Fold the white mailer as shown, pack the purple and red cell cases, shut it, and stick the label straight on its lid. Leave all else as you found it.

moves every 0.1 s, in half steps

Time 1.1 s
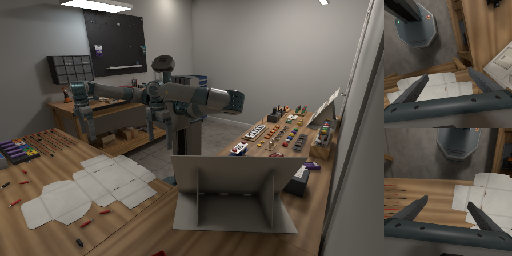C521 R351611509500600500573500431128e319555587 L459605467500600500573500431128e542552466

R501498503 L501498503
B504499504
B515497514
B529495526
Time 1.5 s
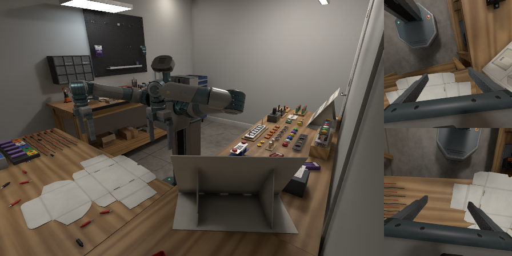C521 R351610505500600500574500433128e318555584 L460604466499600500574500433128e543553466

B540493535
B543492537
B537493533
B525496523
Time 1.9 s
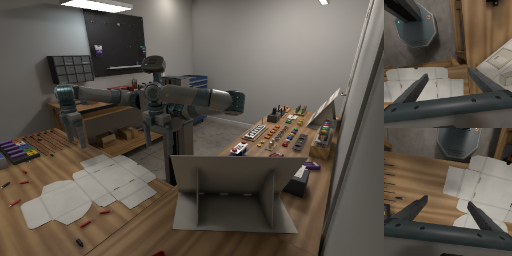C521 R348612483500600501580500440128e308555560 L460605454500600501580500441128e544553464

hold
hold
hold
hold
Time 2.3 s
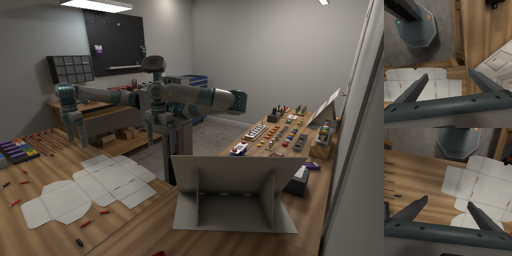C521 R350610483500600500581500441128e307555556 L462604456499600500581501441128e545553465

hold
hold
hold
L501496506
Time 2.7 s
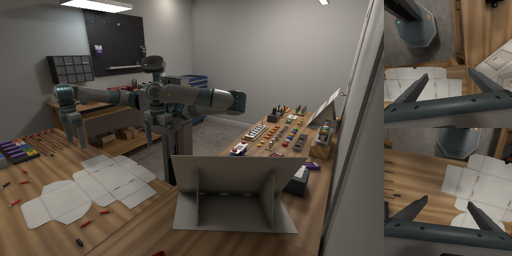C521 R349611482500600500581500441128e307555556 L461605454500600500581500441128e544553464

hold
hold
hold
hold
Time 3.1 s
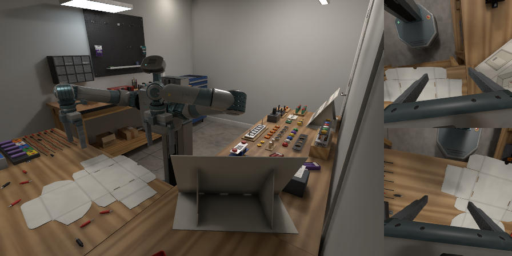C521 R349611482500600500581500441128e307555556 L461605455500600500581500441128e544553464

L497498501
L492498497498502503500
L485500490494506506500
L476500482492508509500
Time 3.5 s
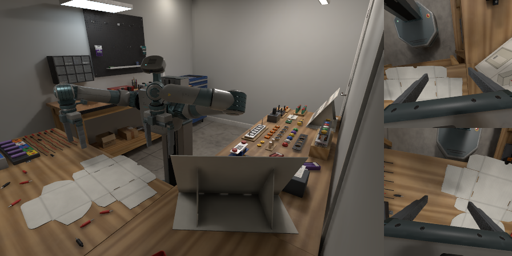C521 R349611482500600500581500441128e307555556 L460605454498600499580501440128e544553464

L467500477488512511500
L456498468485516517500
L447496460481520519500e492500495
L438494452477524521500e492498495
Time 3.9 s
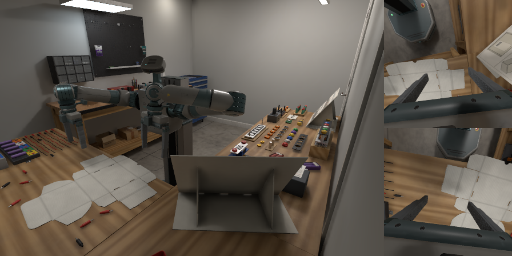C521 R349611482500600500581500441128e307555556 L453605448489599492574503433128e544553464

L430490447472526523500e490496494
L421486441468530525500e490498494
L415480436463536526500
L408472431457540527500
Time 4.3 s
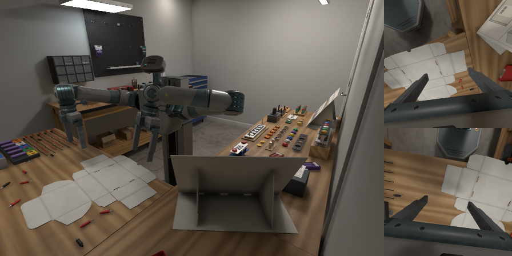C521 R349611482500600500581500441128e307555556 L441603438474594478562499421128e542553463

L402462430452544529500
L395450430447548528500e487506490
L390438431441552527500e487504490
L386426436434556527500e485502490
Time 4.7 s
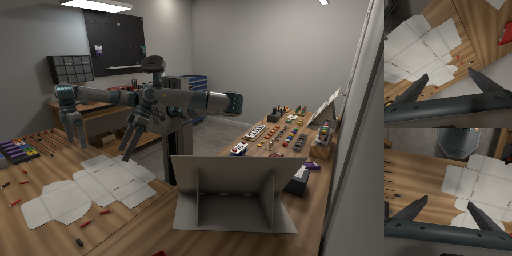C521 R349611482500600500581500441128e307555556 L425596427453580463541482410128e540554461

L384414444426560525500e486506489
L384402456420562523500e486506489
L385388469412564521500e484508488
L387376484403566520500e484508488
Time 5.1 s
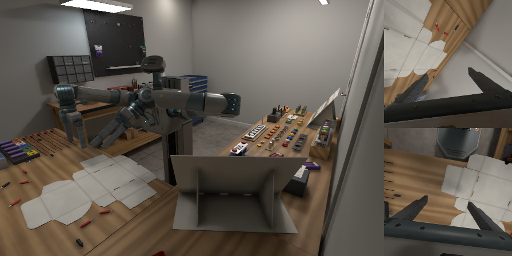C521 R349611482500600500581500441128e307555556 L406581419431555453514447416128e537554460

L391366501393568516500
L397358521384568515500
L406354545375568512500
L417356566368566512500
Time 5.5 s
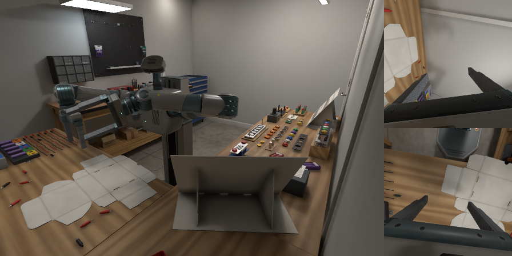C521 R349611482500600500581500441128e307555556 L390560421411521460496408462128e535555458

L429366588363562509500
L442382605358558508500
L453402621355556506500
L464428630353554505500
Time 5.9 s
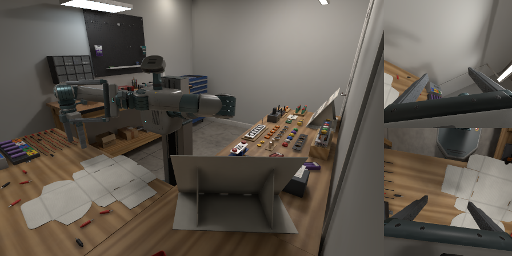C521 R349611482500600500581500441128e307555556 L381541437401495485499408539128e532554456

L475458635354552503500
L487488635354552503500
L497518630355552502500
L505546621355552502500
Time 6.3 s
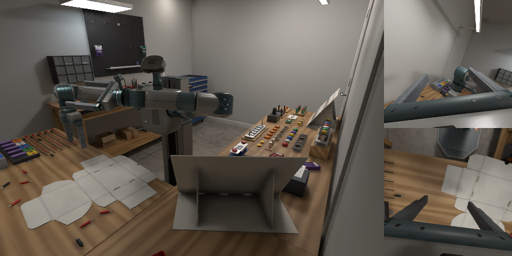C521 R349611482500600500581500441128e307555556 L378539458402495518519464591128e529552456

L512572606359552499500
L520594585362552499500
L528610565367554495500
L536620541370554492500
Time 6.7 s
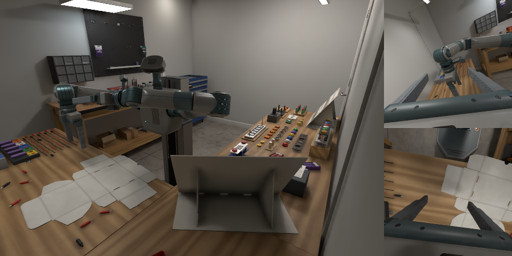C521 R349611482500600500581500441128e307555556 L382554471411520541545534583128e526552454

L542624519375554488500e473498490
L547622496382554485500
L551616475388552482500
L551606456395550479500
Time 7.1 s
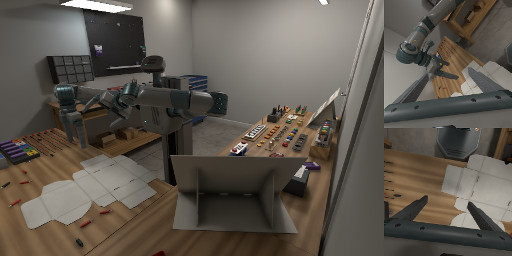C521 R349611482500600500581500441128e307555556 L389573470426553541566569531128e523551453

L550590442402546476500e471488494
L549574432409542476500e471488494
L547556421415538473500e471490494
L545540417422532475500e470486495
